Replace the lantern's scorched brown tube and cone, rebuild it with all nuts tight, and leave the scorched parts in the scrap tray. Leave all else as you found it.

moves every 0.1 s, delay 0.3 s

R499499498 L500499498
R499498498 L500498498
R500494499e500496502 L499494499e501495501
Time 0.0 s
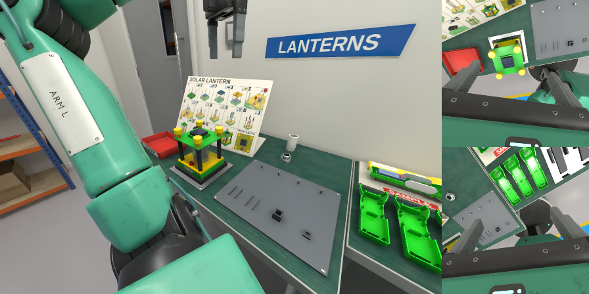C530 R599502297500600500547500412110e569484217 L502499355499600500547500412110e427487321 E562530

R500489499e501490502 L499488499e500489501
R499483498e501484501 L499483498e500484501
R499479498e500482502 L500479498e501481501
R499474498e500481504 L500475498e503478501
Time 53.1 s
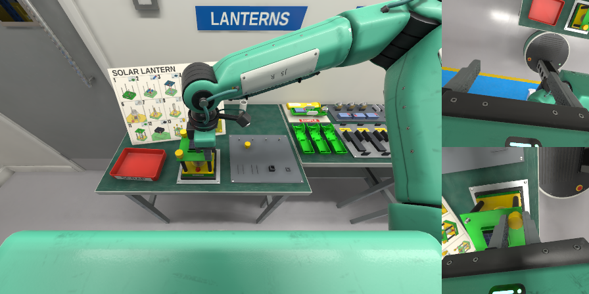C552 R491592312500600501527501404023e581518323 L385489290500600499600500500110e380477208 E500552

R501500499500439500500
R501500499500439500500
R501500499500439500500
R501500499500439500500e501515504
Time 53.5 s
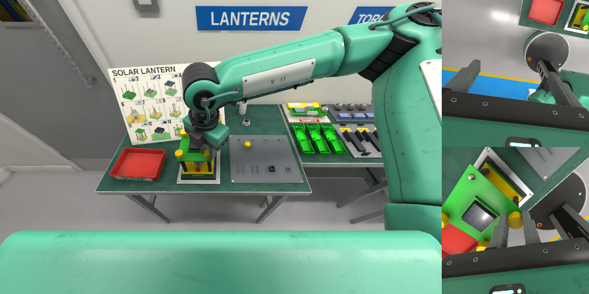C552 R491593312500600501587500451023e582524325 L385489290500600499600500500110e380478208 E500552

R501500499500439500500
R501500499501439500500
R502499499501438500500e499511502
R502499499500443500500
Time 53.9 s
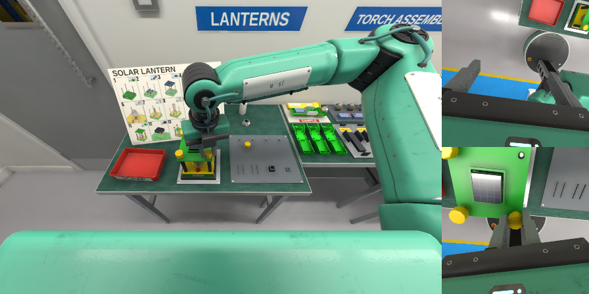C552 R491592312500600500593500538023e582531327 L385489290500600499600500500110e380478208 E500552

R502498499500464499500
R501497499500486499500
R501494499
R501493499
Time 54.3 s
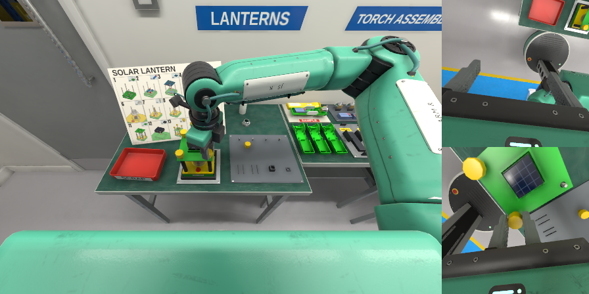C552 R491592312500600500534501594023e583536328 L385489290500600499600500500110e380477208 E500552

R501495499
hold
hold
R502490499501510500500
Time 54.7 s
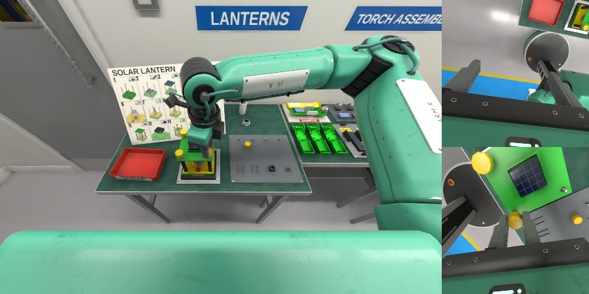C552 R491590312501600500529500596023e582536328 L385489290500600499600500500110e380477208 E500552

R505481501501521500500
R515481507500530500500
R526487513500537501500e529488490
R537493519500544501500e539490486
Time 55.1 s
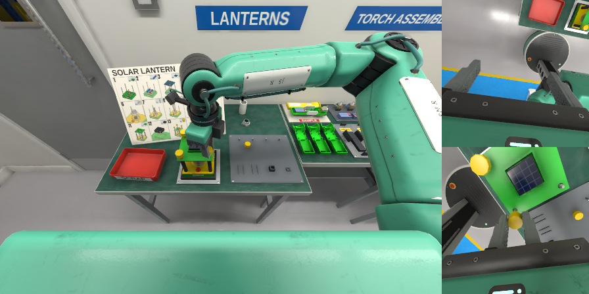C552 R492586312501600501543499590023e583533327 L385489290500600499600500500110e380477208 E500552

R543498521500549500500e543492483
R544500522500551499500
R544500523500551499500
R543506522500552500500
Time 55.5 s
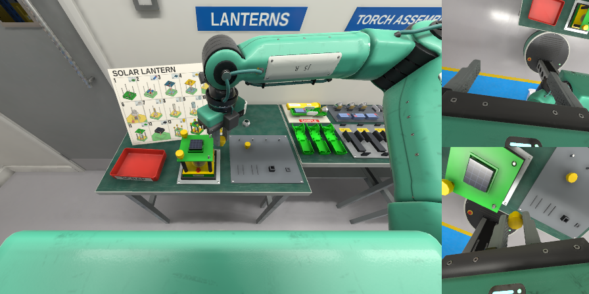C552 R503583318500600500583500556023e594529324 L385489290500600499600500500110e380477208 E500552

R540514520501552500500e534504482
R531527515501551500500e524506487
R521537510500551500500e513511494
R511545505500552500500e505517501
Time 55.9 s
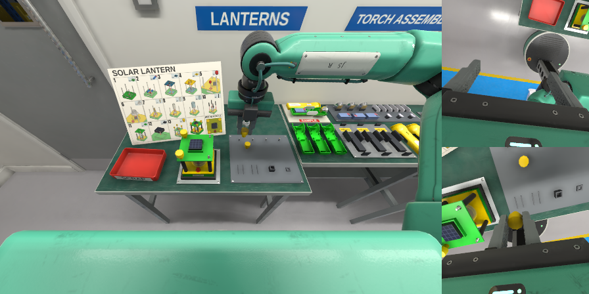C552 R521585328500600500599500484023e611529316 L385489290500600499600500500110e380478208 E500552

R503547501500551500500e500518505
R500547499500547500500e496519507
R500544498500540500500e496520507
R500534498501524500500e498515505
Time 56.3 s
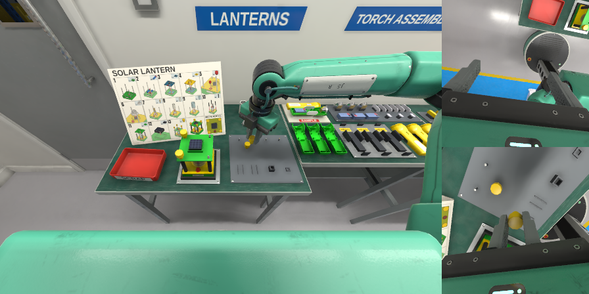C552 R528602332501600500560500420023e618533312 L385489290500600499600500500110e380478208 E500552

R501524499501509500500
R501516499
R500511499
R500506499
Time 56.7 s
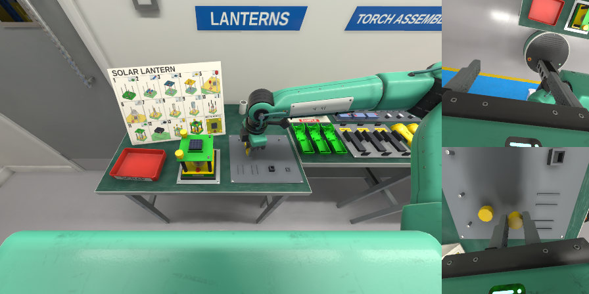C552 R528619332501600500518500402023e617541315 L385489290500600499600500500110e380477208 E500552

R501502499500500500515
hold
R501500499
hold
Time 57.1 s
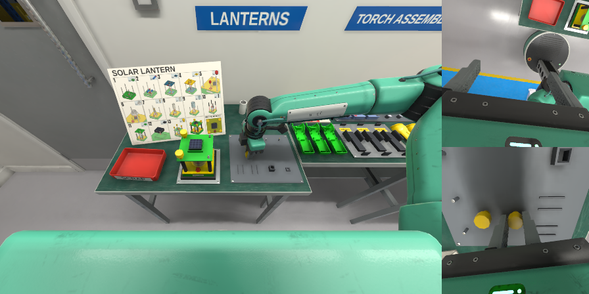C552 R528623332501600500517500401024e616544316 L385489290500600499600500500110e380477208 E500552

hold
hold
hold
hold
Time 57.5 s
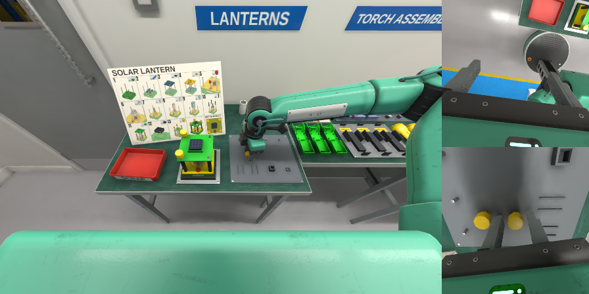C552 R528623332501600500517500401038e616544316 L385489290500600499600500500110e380477208 E500552

R501490499
R501479499500502501500
R500466499500510501500
R500456500500521500500
R500450500500533500500e500471493
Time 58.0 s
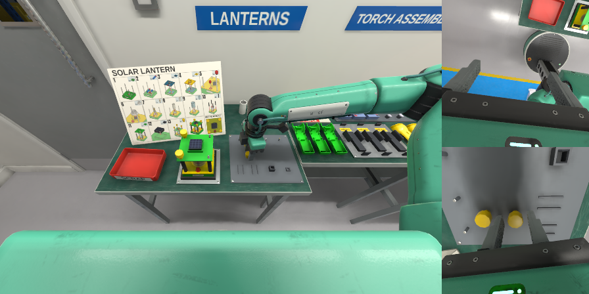C552 R529619332501600500516500401038e617542315 L385489290500600499600500500110e380477208 E500552

R499448500500543500500e499467492
R493449499500547500500e493467494
R484453499500548500500e484469499
R469466500500548500500e470471507
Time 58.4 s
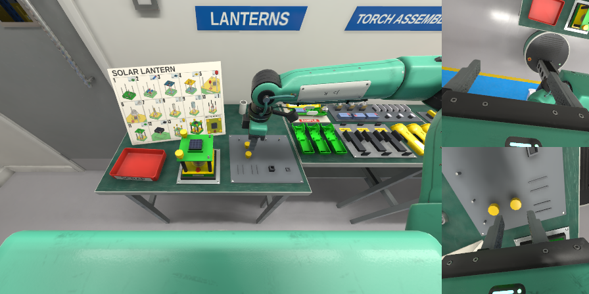C552 R528599332500600500471500404038e618531312 L385489290500600499600500500110e380478208 E500552

R457480501500548500500e458473513
R450492501500548500500
R448496500500548500500
R448499500500548500500
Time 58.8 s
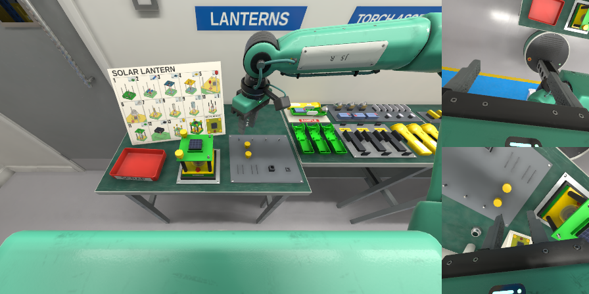C552 R516584333500600500416500446038e606518314 L385489290500600499600500500110e380477208 E500552

R448499500501548500500
R449500500501548501500
R449499500500548501500e446485500
R452500500500545501500
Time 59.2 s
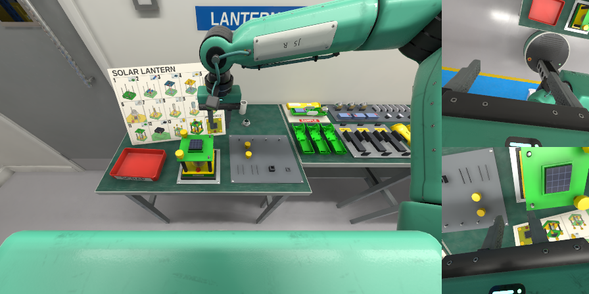C552 R497584333501600500400501504038e589512318 L385489290500600499600500500110e380478208 E500552

R457502500500540500500
R471511500500527500500
R485518499500513501500
R496520499501504501500
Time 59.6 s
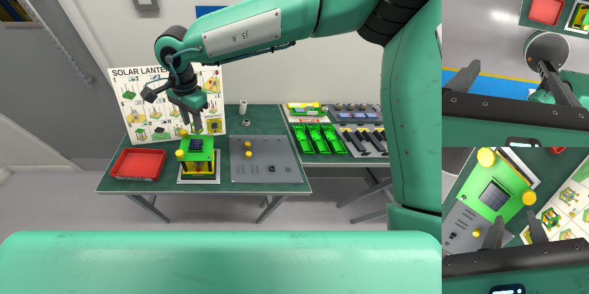C552 R475584333501600500425500566038e566505318 L385489290500600499600500500110e380477208 E500552

R500517499
R501510499
hold
hold
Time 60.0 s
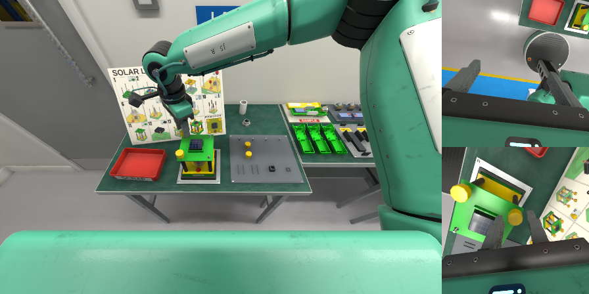C552 R469592333500600500438500579038e556507319 L385489290500600499600500500110e380477208 E500552

hold
hold
R501499499500500500462
hold
hold
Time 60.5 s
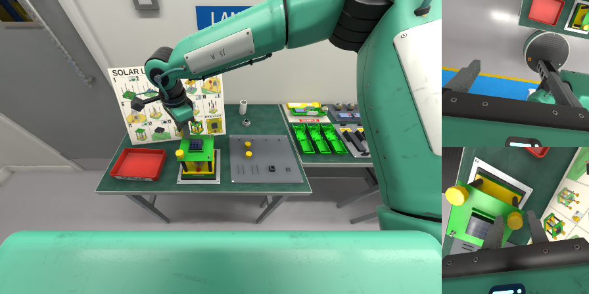C552 R469593334500600501438500579038e556508319 L385489290500600499600500500110e380477208 E500552

hold
R501500499500496500500
R501500499500476500500
R501500499500453500500
